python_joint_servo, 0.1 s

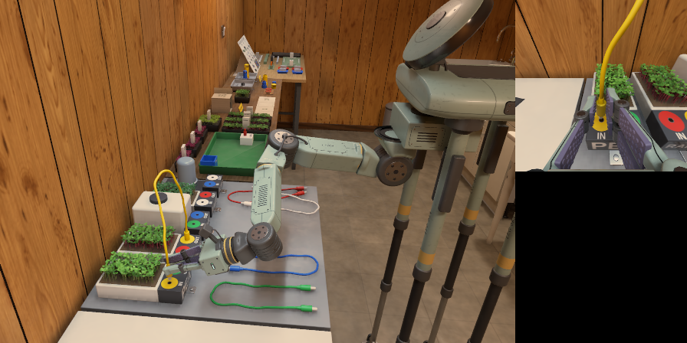R joints -5 101 -105 90 -146 86 105, 824 419 101, 92 0 -38, 0 -100 0, 14. Torso joints 618. Base. Camera 560 1157 751, 7 -89 -45, -100 -9 2
arm.servo_j([-0.093, 1.768, -1.831, 1.570, -2.551, 1.508, 1.825])
arm.gripper.move(0.014)
torso.move(0.618)
base.move(0.000, 0.000, 0.000)

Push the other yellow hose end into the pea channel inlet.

arm.servo_j([-0.093, 1.768, -1.831, 1.569, -2.550, 1.509, 1.824])
arm.gripper.move(0.000)
